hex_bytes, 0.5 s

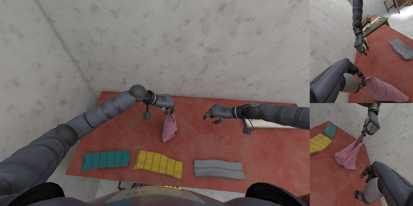R 308 629 331, -17 98 8, -89 -19 41, 22, tips 15 21 124, 16 72 125, 6 44 74, -10 40 66, -22 39 59. L 73 561 339, 21 98 4, -96 21 -16, 0, tips 15 -41 125, 17 -56 126, 7 -45 63, -10 -43 56, -22 -42 50. Base. Head 0 54. Camera 1596, 0 81 58, 100 0 0

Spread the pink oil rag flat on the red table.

881945888840818792C55800800800800800800800800800800800800800800800763AA9985800800800FFF800800800800800800800800800800800800800800800800800800800800
